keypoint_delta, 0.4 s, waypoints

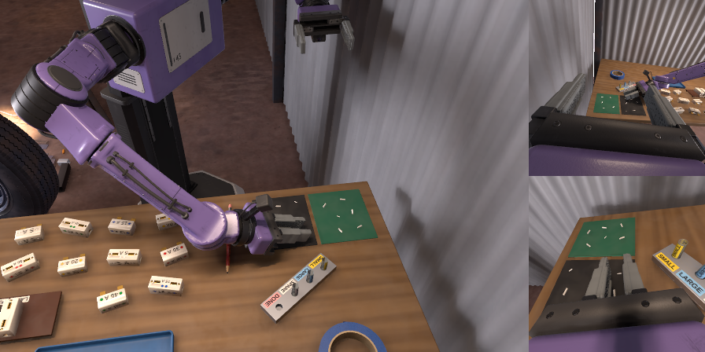R 70 680 504, 86 42 28, 31 0 -95, 22. L 132 434 821, 8 7 -99, -100 4 -8, 94. Camera 707, 0 72 70, 100 1 0

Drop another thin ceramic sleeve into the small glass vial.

R500508500
